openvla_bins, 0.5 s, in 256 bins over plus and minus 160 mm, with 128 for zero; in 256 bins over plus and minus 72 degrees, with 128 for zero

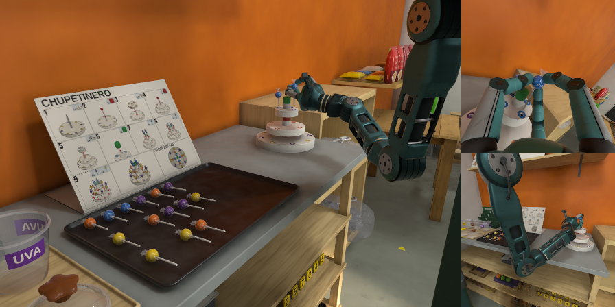R 229 -235 1272, -33 -47 82, 94 -11 32, 19, tips 0 -18 153, 15 9 152, -15 8 152. Base. Camera 1237, -1 -94 -33

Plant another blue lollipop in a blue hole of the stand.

129 133 131 128 129 129 6 128 128 128 128 128 128 128 128 128 128 128 128
